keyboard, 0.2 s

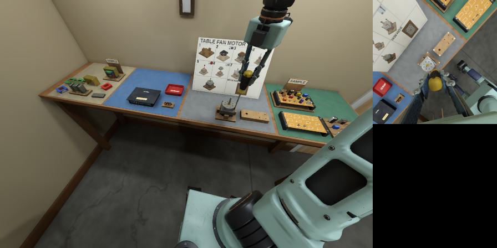R 241 276 460, 2 100 2, 68 0 -73, 31. Base. Camera 522, 0 78 63, 100 0 0

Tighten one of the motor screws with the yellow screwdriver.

> f2 x31
